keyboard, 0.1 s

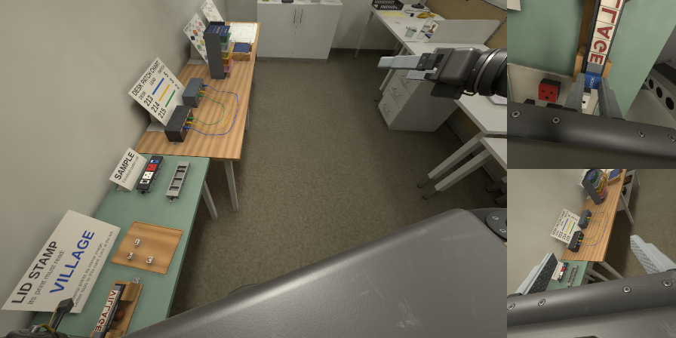R 314 205 419, -46 36 81, 87 37 33, 110. L -456 725 -64, 0 100 0, 100 0 -8, 21. Camera 844, 0 80 60, 100 0 0

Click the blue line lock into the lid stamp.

L> f3 x8
